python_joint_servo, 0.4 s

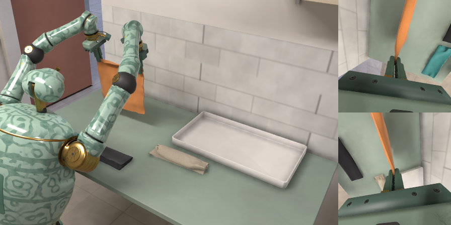R joints 158 9 -112 47 -100 126 80, 646 -126 331, 24 1 -97, 97 0 24, 3. L joints 157 12 -105 51 -108 128 -97, 641 129 330, 26 0 -97, -97 -1 -26, 4. Torso joints 111. Base. Camera -521 -1063 972, 72 48 -50, 56 -83 2
right.servo_j([2.764, 0.163, -1.957, 0.816, -1.744, 2.192, 1.400])
right.gripper.move(0.003)
left.servo_j([2.732, 0.211, -1.833, 0.889, -1.884, 2.232, -1.693])
left.gripper.move(0.004)
torso.move(0.111)
base.move(0.000, 0.000, 0.000)

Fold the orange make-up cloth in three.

right.gripper.move(0.004)
left.servo_j([2.733, 0.212, -1.832, 0.891, -1.885, 2.231, -1.693])
